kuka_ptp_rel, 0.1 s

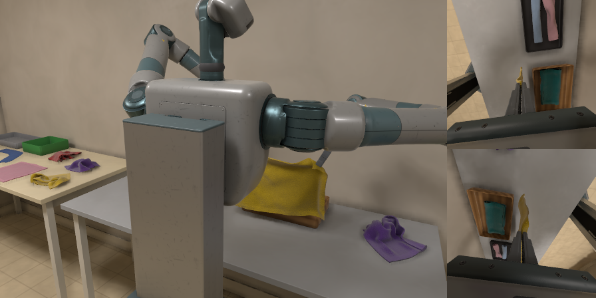R joints 86 54 -87 110 -77 70 -37, 567 -195 1128, 0 44 -90, -100 0 0, 4. L joints 127 29 -143 111 -62 48 -35, 568 196 1128, 0 -8 -100, 100 0 0, 4. Torso joints 860. Base. Camera -666 -417 1532, 85 45 -28, 47 -88 1

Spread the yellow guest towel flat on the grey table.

R: PTP_REL {A1 -0.03, A2 -0.14, A3 -0.03, A4 -0.25, A5 0.15, A6 0.17, A7 -0.30}
R: GRIP(0.0)
L: PTP_REL {A1 -0.07, A2 0.04, A3 0.11, A4 -0.03, A5 -0.07, A6 0.10, A7 0.05}
L: GRIP(5.8)
